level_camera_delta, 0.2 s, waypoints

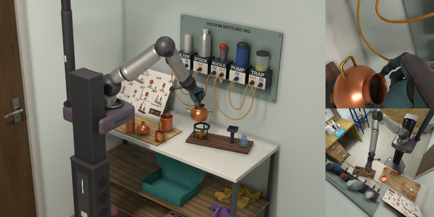R 220 1139 2657, 40 92 -7, 17 0 99, 35, tips 15 13 125, 15 81 125, 7 45 62, -10 42 56, -22 42 51. Base. Camera 1354, 0 40 92, 100 -1 0

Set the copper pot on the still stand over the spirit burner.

R516516490500503500485t501527495i502474495m500500500r500500500l501500500 B500500500
